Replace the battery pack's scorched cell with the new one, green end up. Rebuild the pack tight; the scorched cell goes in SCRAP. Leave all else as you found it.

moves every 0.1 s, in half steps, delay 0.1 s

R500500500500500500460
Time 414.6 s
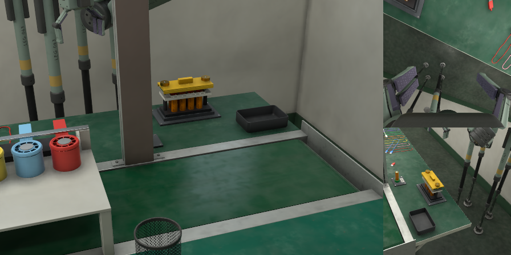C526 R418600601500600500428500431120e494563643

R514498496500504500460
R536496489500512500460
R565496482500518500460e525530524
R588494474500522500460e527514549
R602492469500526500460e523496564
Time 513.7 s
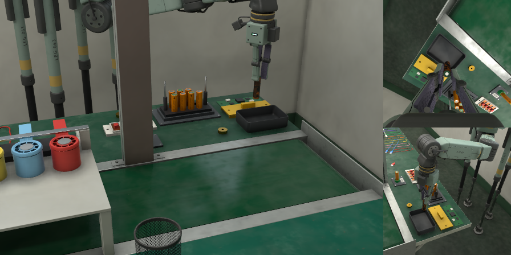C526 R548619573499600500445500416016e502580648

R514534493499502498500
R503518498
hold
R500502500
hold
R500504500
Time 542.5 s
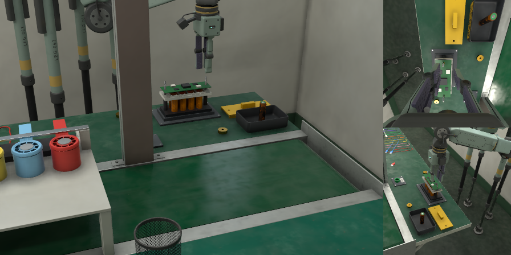C526 R515616592500600500533500406030e507574680

R598528515
R591544512
R576564510
R560580508
R535576503
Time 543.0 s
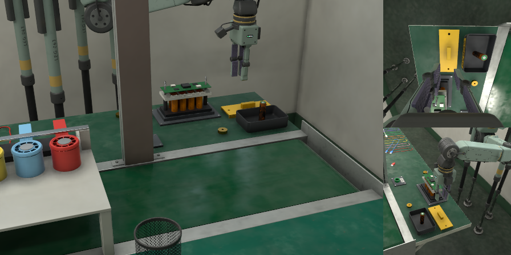C526 R538625595499600500533500406030e509580679

R517566501
R504544499
R500522500
R498510501
hold
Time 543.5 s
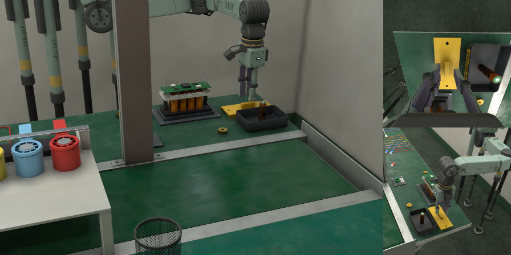C526 R543640595500600500533500406030e510587679

hold
hold
R500514500
R500528500
R500532500
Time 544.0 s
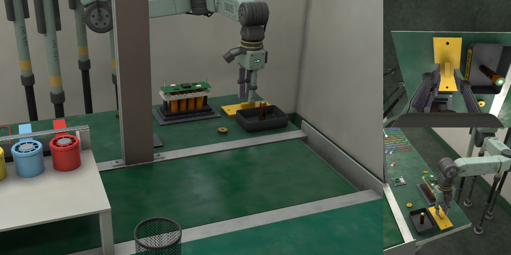C526 R543644596500600500533500406030e510589680

R500524500
R498512501
hold
R500500500
R500500500500500500478
hold
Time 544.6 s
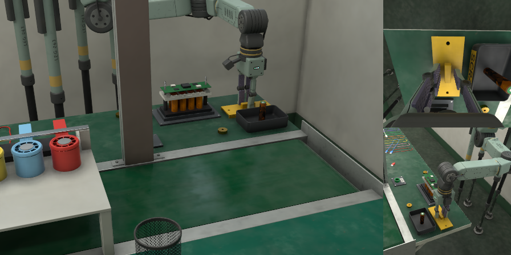C526 R542647596500600500533500406030e510591680

hold
hold
hold
hold
hold
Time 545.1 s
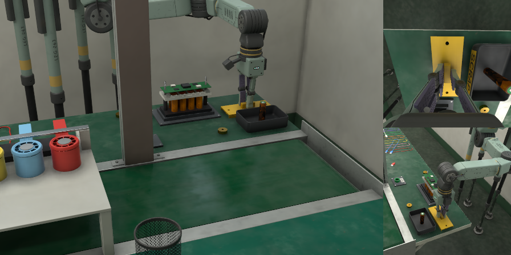C526 R542647596500600500533500406014e510591680

hold
hold
hold
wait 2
R502482499
R500460500
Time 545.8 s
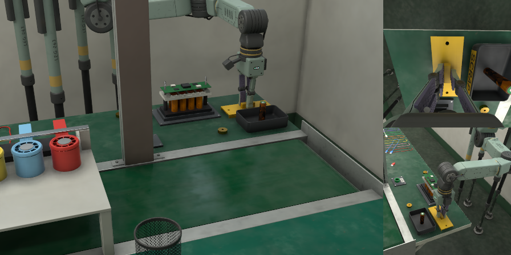C526 R542647596500600500533500406013e510590680

R494430499
R492408498
R481402496
R468402495
R451408491
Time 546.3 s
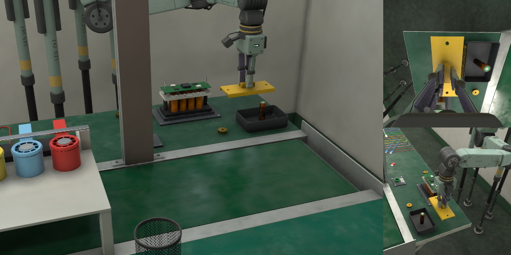C526 R540625595500600500533499406013e508578679

R437418491
R424436490
R415448486501502502500
R405462486
R401474484
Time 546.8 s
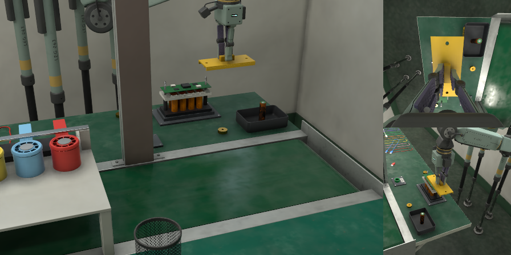C526 R520606592501600500532500405013e505568678

R402492485
R407510486
R430536488
R455554493
R479552497
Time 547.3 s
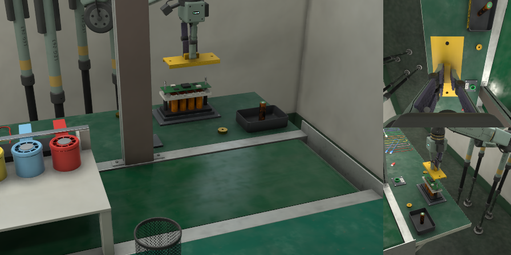C526 R498607589501600500532500405013e504567676

R493536500
R497522499
R502512499
R502506499
hold
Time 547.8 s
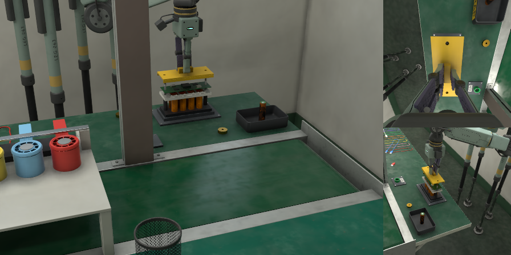C526 R495617588500600500532500405013e506571677

hold
hold
R500502500
R501506502
R501518502
R500528500
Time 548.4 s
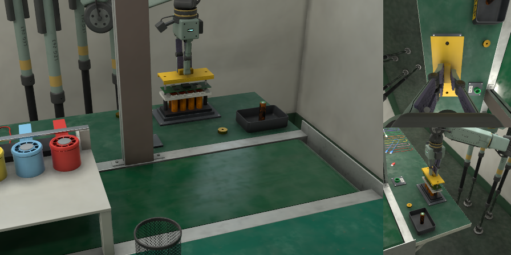C526 R495619588500600500532500405013e506572677

R500530500
R500524500
R500516500
R500510500
hold
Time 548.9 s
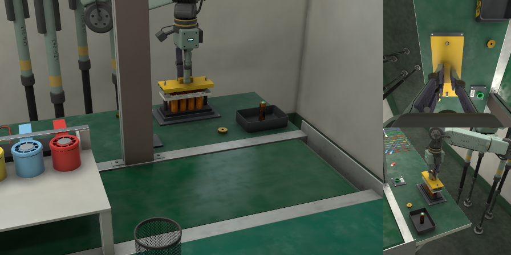C526 R495624588500600500532500405013e507574677

hold
R498500501500500500513
hold
R500500500
hold
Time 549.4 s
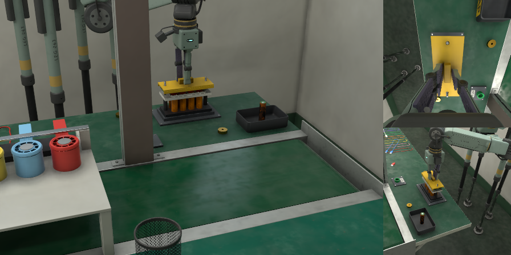C526 R495624589500600500532500405025e507574677

hold
hold
R502480499500500500512
R507462493500492500500
R522462471500454500500
R543476448500414500500
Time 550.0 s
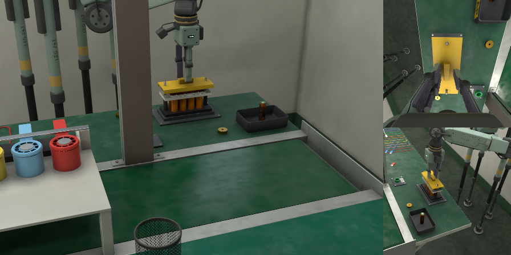C526 R496619587500600500539500408034e506571675

R558496431500398500500
R567514423500396500500
R569532419499392498500
R566548421499392498500
R557568434499392498500
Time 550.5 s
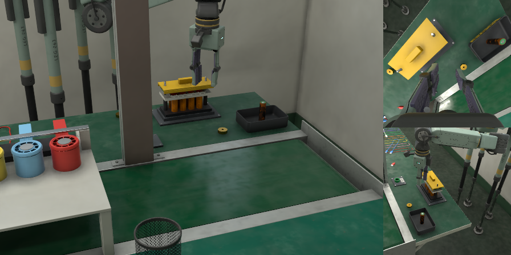C526 R513622568499600501598501480038e502571654

R544582450499394498500
R527586468501394497500
R513574484501402497500
R506554494498436497500
R502528499
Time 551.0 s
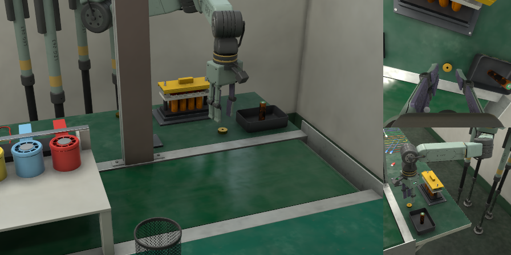C526 R521642558499600501573500568038e501578645

R498512501
R500504500500500500500
hold
hold
R500512500
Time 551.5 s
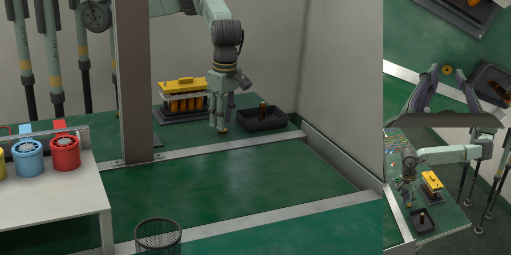C526 R521645558500600500571500571038e501579646

R500524500
R500526500
R500520500
R498512501
hold
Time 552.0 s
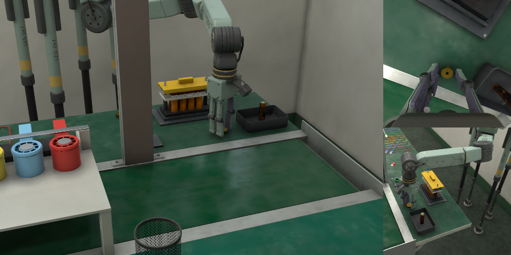C526 R521649558500600500571500571038e502581646

R500500500
R500500500500500500479
hold
hold
hold
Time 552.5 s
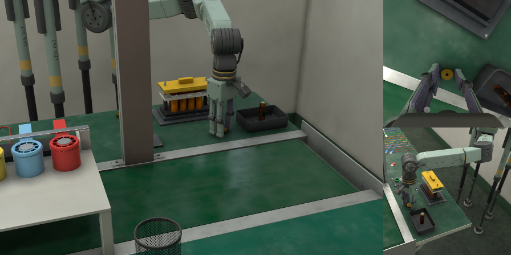C526 R521650558500600500571500571028e502581646

hold
hold
hold
R500498500500500500491
hold
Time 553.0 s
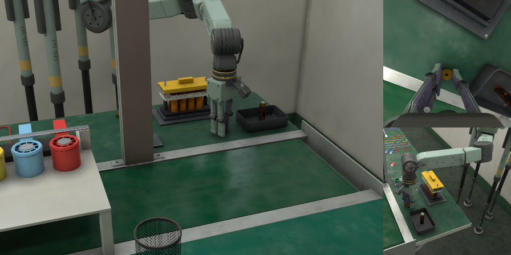C526 R521650558500600500571500571023e502581646

hold
hold
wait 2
R500476500500470500500
R497448507500436500500
R490420525500412500500
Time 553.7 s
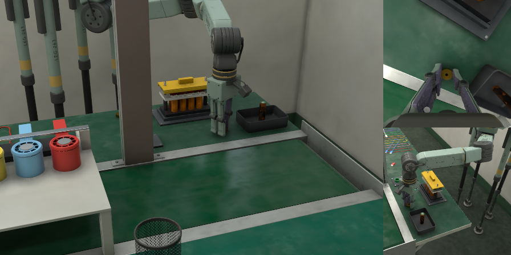C526 R521646558500600500558500581023e501578646

R484410544500402500500e497440547
R477412560501398502500e509466566
R471418576501394502500e518486579
R469432585501396502500e515490586
R466438591501394502500e506480589
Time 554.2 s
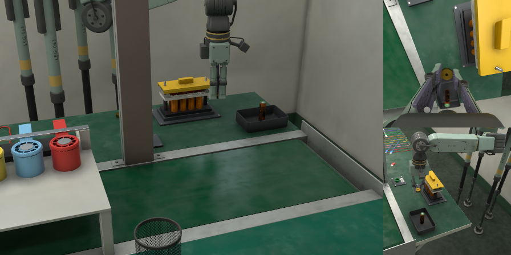C526 R515624573501600499469501595023e504568666

R468452583502406503500e501480578
R473464572502422503500e502492565
R484492544501458502500e503506541
R491514523501486502500
R498518508501498502500
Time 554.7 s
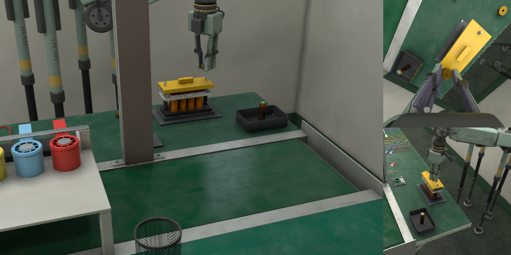C526 R508615591501600500418501557023e504566681

R499510503
R500506500
hold
hold
hold
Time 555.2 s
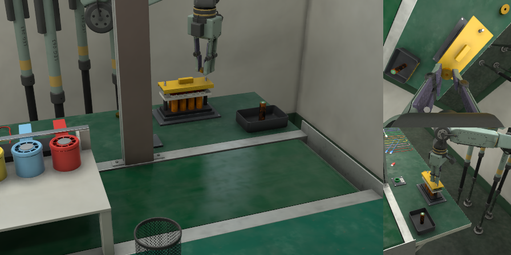C526 R508618591500600500417500556023e504567681

R506504506500466500500
R509510511500438500500
R507510510500452500500
R504510507
R502510503
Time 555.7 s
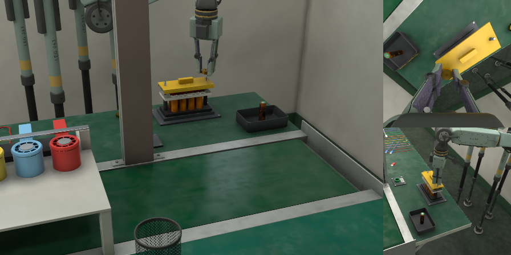C526 R510619593500600500404500529023e503565683

R501508502
R500508500
R500510500
R500512500
R500510500
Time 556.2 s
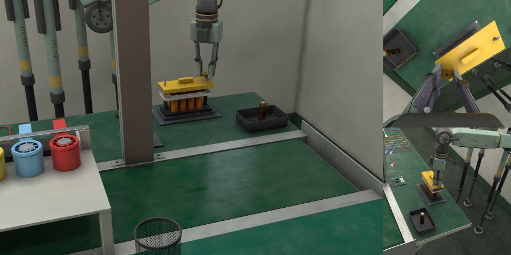C526 R510622593500600500404500529023e504566683

R500508500
R500506500
hold
hold
R500502500500548500500
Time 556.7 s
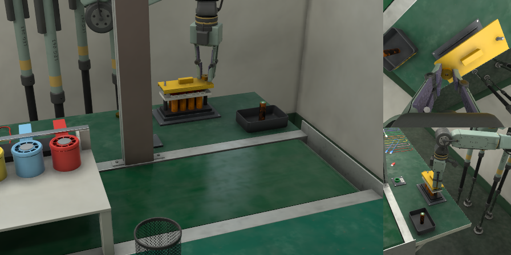C526 R510624593500600500404500529023e504567684

R500502500500598500500
R501502502500618500500
R501502502500620500500e513538498
R501502502500618500500
R501502502500618500500
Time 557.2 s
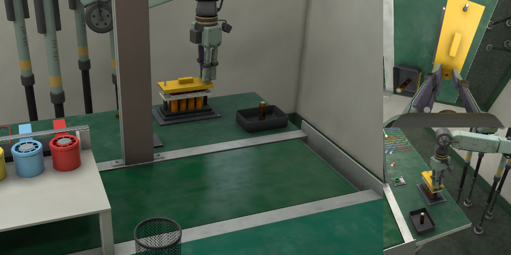C526 R510624594500600500465500594023e507575683

R503502501500618500500
R503502501500620500500
R503502501500618500500e503508501
R503500501500618500500e500498500
R502500499500620500500
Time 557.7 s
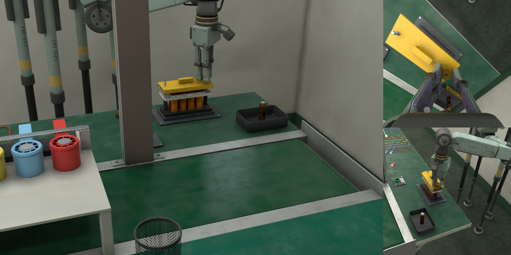C526 R510624594500600500560500580023e508579683

R502502499500618500500e498496501
R502500499500618500500
R502500499499618498500
R502500499500620500500e499494498
R501500497500620500500e497486499
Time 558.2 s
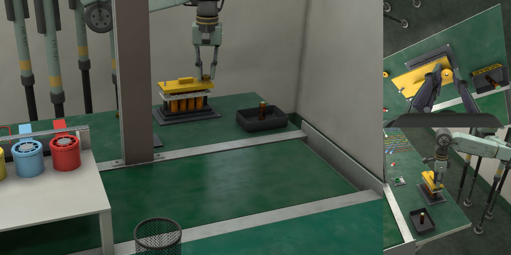C526 R510624594500600500596500471023e508580682

R501500497499620498500
R501500497500620500500e500502500
R501500497500618500500e497492499
R499500498499618498500
R499500498500620500500e501504502
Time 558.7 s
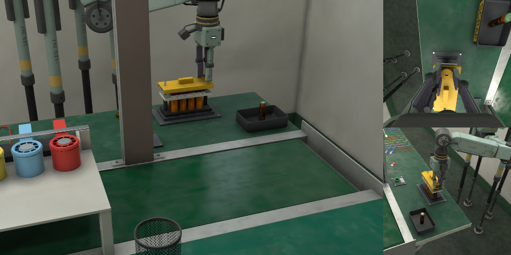C526 R510624593500600500526500404023e508579682

R500500500500618500500e498492501
R500500500500620500500
R498500501500620500500
R498500501500618500500
R498500501500610500510
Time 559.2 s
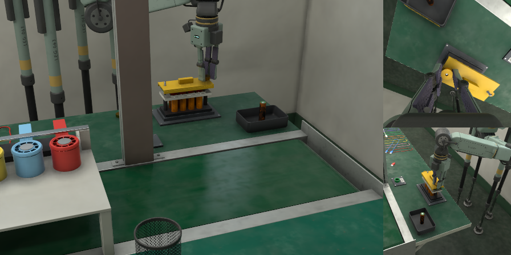C526 R510624593500600500417500444023e509582681

R500500500500568500508
R500500500500524500500
hold
hold
hold
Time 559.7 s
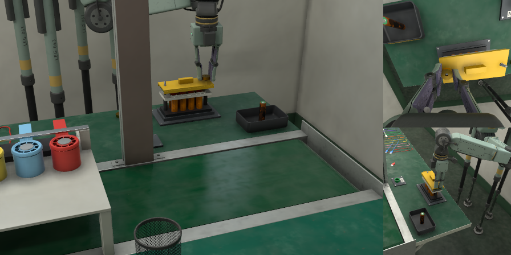C526 R510624593500600500402500482023e509584681

hold
hold
R500500500500492500500
R500500500500450500500
R500500500500406500500
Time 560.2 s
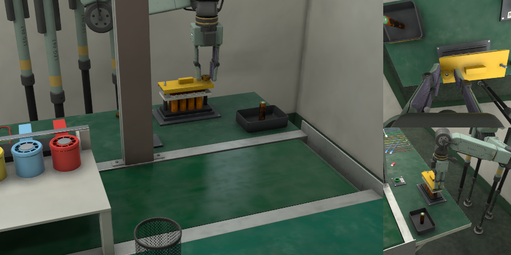C526 R510624593500600500403500474031e509583681

R502500499500388500500
R502502499500382500500
R500500500500382500500
R501500502500380500500e491468508
R501500502498382501500
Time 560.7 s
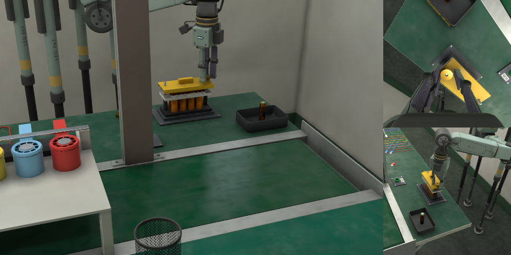C526 R510624593500600500475500403031e508576682

R503500501498382501500
R500500500500380500500
R501500502500382500500
R500498500500382500500e495488503
R501498502500382500500e498496501
